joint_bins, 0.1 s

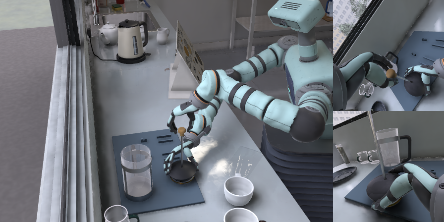R joints 95 -6 -80 45 47 -16 108, 536 346 40, -19 81 -55, 96 27 8, 81, tips 14 -13 101, 18 89 104, 4 90 105. L joints 104 99 -74 114 106 -81 72, 536 343 213, -1 -1 -100, -100 -9 1, 30, tips 13 -18 104, 21 -60 105, 5 -61 105. Torso joints 151. Base. Camera 460 1330 889, 11 -85 -52, -99 -11 -2

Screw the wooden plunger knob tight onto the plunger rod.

128 128 128 128 128 128 128 236 128 128 128 128 128 128 128 128 128 137 116 121 125 136 91 187 70 128 126 128 128 129 128 128 130 128 128 128 128 128
